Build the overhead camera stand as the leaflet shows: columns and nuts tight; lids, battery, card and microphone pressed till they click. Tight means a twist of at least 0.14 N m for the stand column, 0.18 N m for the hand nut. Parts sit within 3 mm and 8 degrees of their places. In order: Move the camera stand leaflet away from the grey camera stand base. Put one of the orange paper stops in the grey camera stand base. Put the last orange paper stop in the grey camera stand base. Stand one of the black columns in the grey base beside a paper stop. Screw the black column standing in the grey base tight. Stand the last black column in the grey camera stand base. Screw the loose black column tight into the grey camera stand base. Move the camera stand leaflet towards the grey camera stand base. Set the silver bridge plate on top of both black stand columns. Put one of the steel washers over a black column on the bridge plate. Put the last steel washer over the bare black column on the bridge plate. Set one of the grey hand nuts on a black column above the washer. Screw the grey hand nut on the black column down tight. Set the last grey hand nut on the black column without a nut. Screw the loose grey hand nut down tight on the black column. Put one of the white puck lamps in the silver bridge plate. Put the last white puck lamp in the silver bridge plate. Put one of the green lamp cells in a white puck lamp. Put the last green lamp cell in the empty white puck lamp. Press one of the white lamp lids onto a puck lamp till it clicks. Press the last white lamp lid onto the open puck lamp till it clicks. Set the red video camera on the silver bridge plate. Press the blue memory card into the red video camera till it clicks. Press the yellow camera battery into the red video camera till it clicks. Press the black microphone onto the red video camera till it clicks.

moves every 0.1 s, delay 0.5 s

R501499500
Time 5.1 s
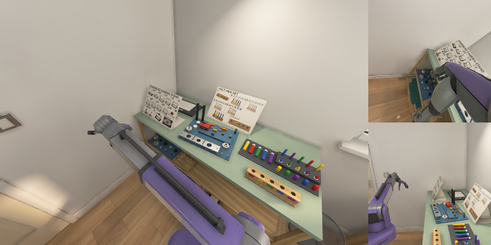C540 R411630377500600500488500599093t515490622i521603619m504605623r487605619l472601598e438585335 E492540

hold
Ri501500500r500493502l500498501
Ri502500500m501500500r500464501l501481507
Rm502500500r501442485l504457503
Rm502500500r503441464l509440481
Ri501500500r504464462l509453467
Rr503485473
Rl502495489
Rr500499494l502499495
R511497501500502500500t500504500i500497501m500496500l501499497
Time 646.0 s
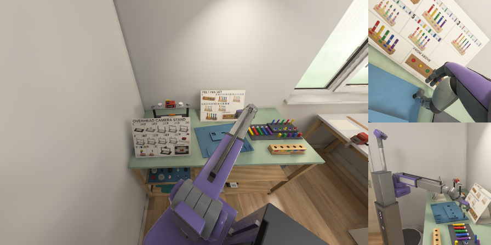C544 R619690460500600500502500600034t515523622i524572623m506572623r491531578l482532570e608637412 E451544

hold
R497499500
hold
hold
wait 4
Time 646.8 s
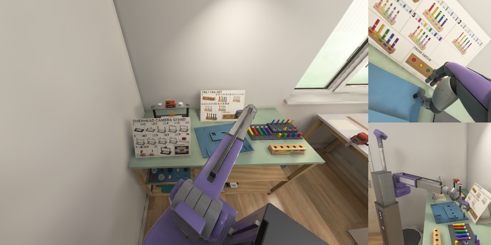C544 R619690460500600500502500600034t515523622i524572623m506572623r491531578l482532570e607638412 E451544

R500507499
R500514498
R500517498
R499513498
R499508499
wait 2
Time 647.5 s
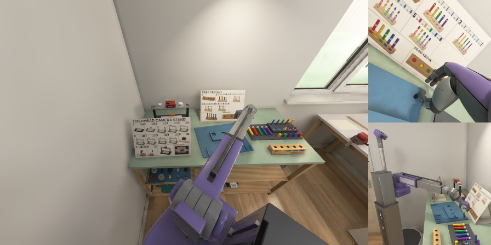C544 R619691460500600500502500600034t515523622i524572623m506572623r491531578l482532570e607638412 E451544

hold
Rt500505500i500496500m500496500
Rt500506500i500494500m500494500
Rt500506500i500494500
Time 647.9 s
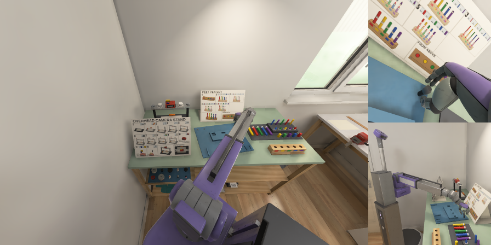C544 R619697459500600500502500600034t515523622i524572623m506572623r491531578l482532570e607644411 E451544

Rt500505500i500494500m500494500
Rt500504500i500494500m500494500
Rt500504500i500494499m500494500
Rt500505500i500495499m500494500
Rt500500499i500499500m500499500
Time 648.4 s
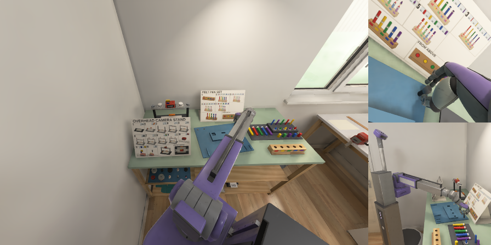C544 R619697460500600500502500600025t515528622i524567623m506568623r491531578l482532570e607644411 E451544

Rt500508497i499498500m500497498r500500499
Rt501515495i498495499m500494497r501499496l501499497
Rt502519493i498491498m499490496l502499496
Rm499490496r500499496
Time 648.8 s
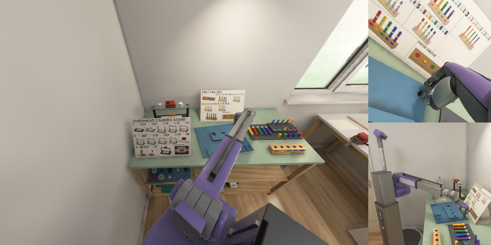C544 R619697460500600500502500600015t515531623i524561623m506561623r491531578l482532570e607644411 E451544

Rt502518493i499491497r500499496l502500496
Ri499491498r500499496l501499496
Rm500490496r500499496l501499496
Rr500499496l500499496
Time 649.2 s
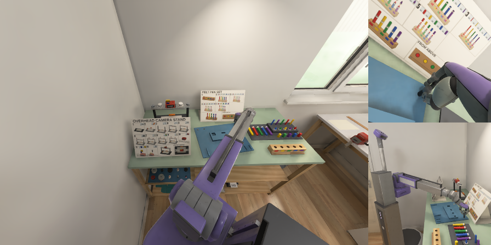C544 R619697460500600500502500600013t515533622i523561622m506561623r491531576l482532568e607644411 E451544

Rr500499496
R499497499r500499496l500500498
R499489500r500499496l501501498
R496479500
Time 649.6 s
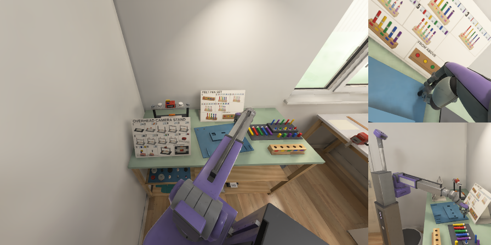C544 R619697459500600500502500600012t515534622i524560622m506560623r492530572l484531563e607644411 E451544

R483472501
R469469502r500500497l500500499
R456469503
R451472503
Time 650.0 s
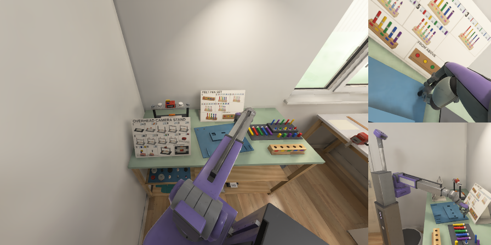C544 R619697459500600500502500600012t515533622i524559622m506560623r492528568l483530559e607644411 E451544

R447473503
R446475504
R446475504
R447476504
